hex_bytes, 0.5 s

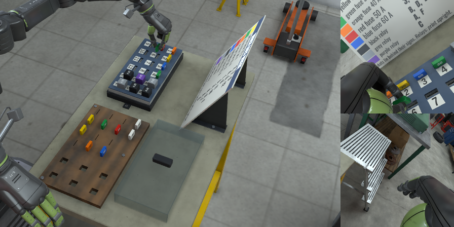R -225 856 495, 0 100 0, 90 0 -45, 96, tips 15 -12 123, 21 106 124, 4 106 125, -13 107 122, -28 104 102. L 31 1058 1313, -1 100 0, -94 -1 35, 0, tips 15 -36 124, 17 -55 126, 6 -45 62, -10 -42 56, -22 -42 51. Camera 1138, 5 73 68, 100 -7 0

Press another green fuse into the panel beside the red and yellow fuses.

800800800800800800000800800800800800800800800800800800800800800800804806824800800800FFF800800800800800800800800800800800800800800800
